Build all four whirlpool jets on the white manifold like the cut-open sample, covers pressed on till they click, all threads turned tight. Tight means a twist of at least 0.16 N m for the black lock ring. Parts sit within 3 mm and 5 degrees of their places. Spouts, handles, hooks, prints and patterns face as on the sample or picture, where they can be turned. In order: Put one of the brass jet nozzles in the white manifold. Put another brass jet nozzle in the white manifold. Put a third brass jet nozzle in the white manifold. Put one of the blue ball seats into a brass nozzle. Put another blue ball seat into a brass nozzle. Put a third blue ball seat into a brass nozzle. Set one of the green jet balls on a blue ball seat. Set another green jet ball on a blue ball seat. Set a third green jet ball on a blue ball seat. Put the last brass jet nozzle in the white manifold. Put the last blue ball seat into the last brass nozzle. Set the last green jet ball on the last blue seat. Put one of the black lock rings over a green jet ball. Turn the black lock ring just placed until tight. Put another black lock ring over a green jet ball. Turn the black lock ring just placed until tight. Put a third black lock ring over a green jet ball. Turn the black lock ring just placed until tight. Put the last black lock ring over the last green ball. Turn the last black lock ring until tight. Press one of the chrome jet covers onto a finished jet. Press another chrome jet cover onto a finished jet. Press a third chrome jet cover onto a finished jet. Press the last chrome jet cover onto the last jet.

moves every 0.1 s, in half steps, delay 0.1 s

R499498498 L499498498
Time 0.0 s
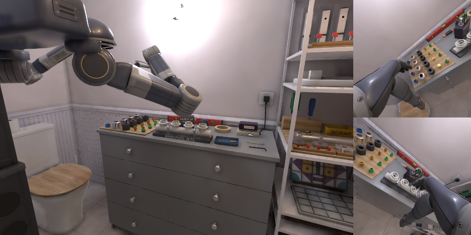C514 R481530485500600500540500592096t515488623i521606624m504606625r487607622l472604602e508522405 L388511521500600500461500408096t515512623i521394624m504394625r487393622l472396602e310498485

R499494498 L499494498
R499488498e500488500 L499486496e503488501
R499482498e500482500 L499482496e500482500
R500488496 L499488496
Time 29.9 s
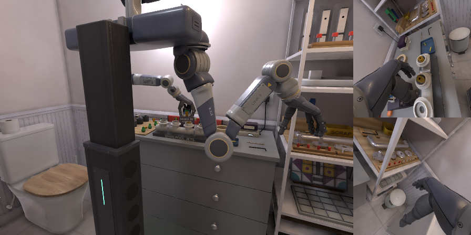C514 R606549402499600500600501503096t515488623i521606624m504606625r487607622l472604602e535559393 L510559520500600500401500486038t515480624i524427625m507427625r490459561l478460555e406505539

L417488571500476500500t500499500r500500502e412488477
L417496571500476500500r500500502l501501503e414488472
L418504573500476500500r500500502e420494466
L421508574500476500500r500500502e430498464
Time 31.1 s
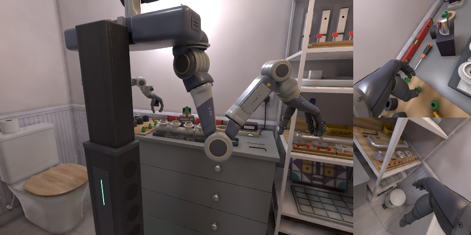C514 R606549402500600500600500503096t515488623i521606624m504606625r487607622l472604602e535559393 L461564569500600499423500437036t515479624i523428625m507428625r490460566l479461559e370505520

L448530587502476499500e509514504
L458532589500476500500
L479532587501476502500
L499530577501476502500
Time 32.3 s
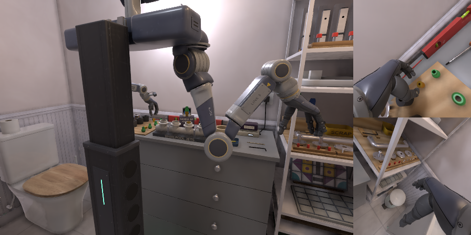C514 R606549402500600500600500503096t515488623i521606624m504606625r487607622l472604602e535559393 L452577602500600500450500414036t515479624i523428625m507428625r490460566l479461559e382510528

hold
hold
L501498497
hold
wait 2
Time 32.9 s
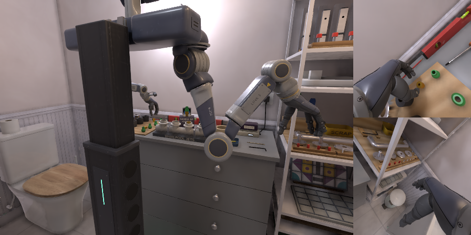C514 R606549402500600500600500503096t515488623i521606624m504606625r487607622l472604602e535559393 L452576602500600500449500414036t515479624i523428625m507428625r490460566l479461559e382510528

L499512498t500496500i500504500m500505500
L497528499
L499534498t500496500i500504500m500505500
L499530498t500496500i500504500m500505500
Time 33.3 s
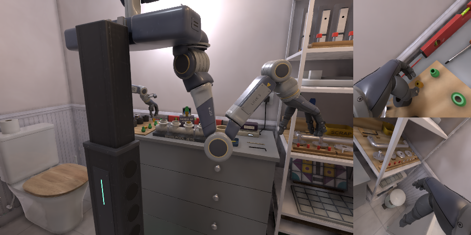C514 R606549402500600500600500503096t515488623i521606624m504606625r487607622l472604602e535559393 L452581602500600500449500414028t515475624i523432625m507433625r490460566l479461559e383513527

L499524498i500504500m500505500
L501516497t500496500i500504500m500505500
L499506498t500496500i500504500m500505500
Lt500496500i500504500m500505500
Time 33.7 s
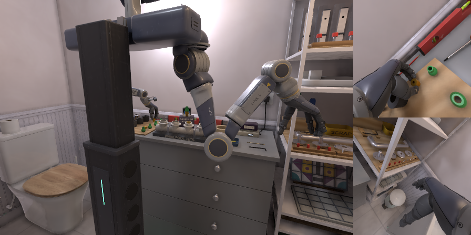C514 R606549402500600500600500503096t515488623i521606624m504606625r487607622l472604602e535559393 L452585602500600500449500414018t515471624i523437625m507439626r490460566l479461559e384515527

Lt500501500i500504500m500503500
Lt500499500i501500500
Lt500493498i500501499m499502498r500500499l500499499
L500498496t501488497i499502499m499504498r500500497l501500497
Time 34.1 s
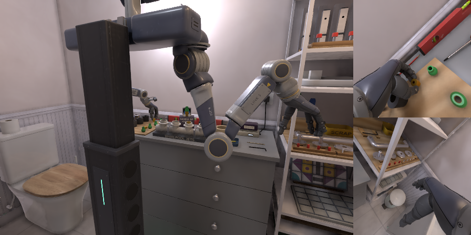C514 R606549402500600500600500503096t515488623i521606624m504606625r487607622l472604602e535559393 L452585602500600500449500414017t515471625i524439625m507441626r490460566l479461559e384515527

L503488492502502499500t501488497i499504499m500505498l501500497
L507476483502506499500i499506498m500505498r500500497l501499497
L520464461500512500500r500500497l501499497e487478500
L533458441500516500500
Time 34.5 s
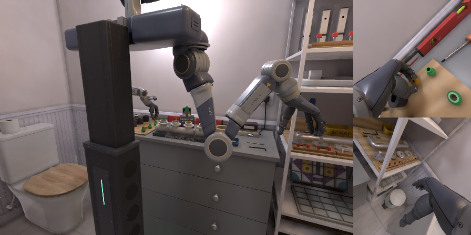C514 R606549402500600500600500503096t515488623i521606624m504606625r487607622l472604602e535559393 L454581598500600500445500416013t515468624i524438625m506441625r490460562l479460555e381513526

L542458425500516500500r500500497l500500498
L547460416500516500500
L548462413500516500500m500505498r500499497l500500498e490484498
L549466410498516501500e497482504
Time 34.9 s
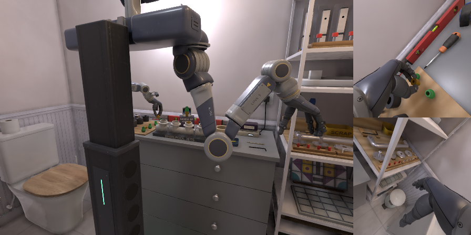C514 R606549402500600500600500503096t515488623i521606624m504606625r487607622l472604602e535559393 L463573583500600501436501423013t515468624i524439625m506441625r490460559l479460553e378511525

L550468409498516501500e504488507
L550470409500518500500r500499499l500499499e509492509
L550472409500518500500e513494512
L550474409497516499500e522494516
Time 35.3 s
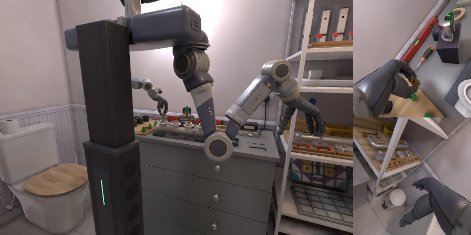C514 R606549402500600500600500503096t515488623i521606624m504606625r487607622l472604602e535559393 L474567563500600501427500432013t515468624i524439625m506441625r490459557l479459552e378508526

L550476409497516499500r500499499l500499499
L550476409500516500500
L550478409500516500500
L550482409500516500500e549500527
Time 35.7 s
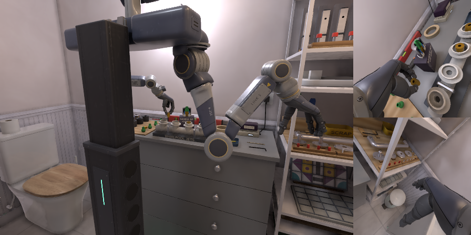C514 R606549402500600500600500503096t515488623i521606624m504606625r487607622l472604602e535559393 L487561540500600500418500442013t515468624i524439625m506441625r490458556l478458551e387508531

L548488413500518500500e553502525
L542494423500516500500e553506520
L529502447499514498500e539506511
L513508469499512498500
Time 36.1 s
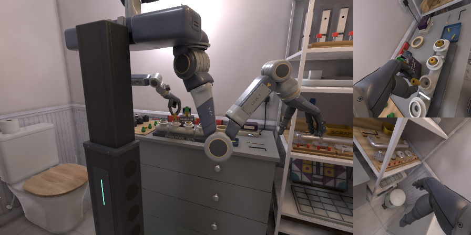C514 R606549402500600500600500503096t515488623i521606624m504606625r487607622l472604602e535559393 L496559525500600501412500452013t515468624i524439625m506441625r490458556l478458551e396508535

L504506487
hold
hold
hold
hold
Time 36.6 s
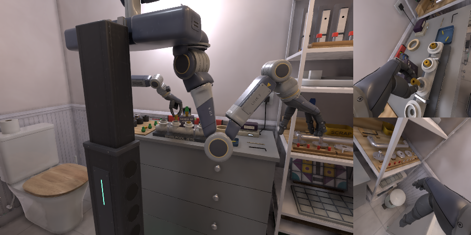C514 R606549402500600500600500503096t515488623i521606624m504606625r487607622l472604602e535559393 L498561523500600500411500455013t515468624i524439625m506441625r490458556l478458551e398510536

hold
L496500500
hold
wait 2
L497506499
